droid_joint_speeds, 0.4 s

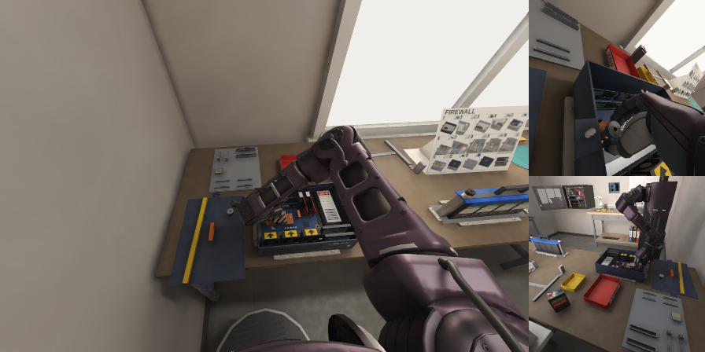R joints 87 16 -133 104 53 -81 154, 456 -101 58, 0 1 -100, 64 -77 -1, 28, tips 13 19 104, 20 60 105, 5 59 105, -8 34 55, -18 33 50. Torso joints 756. Base. Head -12 48. Camera 129 -16 656, 65 -14 -74, -21 -98 0

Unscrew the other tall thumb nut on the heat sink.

[0.10, -0.13, -0.08, -0.11, 0.34, 0.04, 0.23, 0.66, 0.000, 0.000, 0.000, 0.000, 0.000, 0.000, 0.000, 0.000, 0.000, 0.000, 0.000, 0.000, 0.000, 0.000, 0.000, -0.013, 0.000, 0.000, 0.000, 0.00, 0.00]
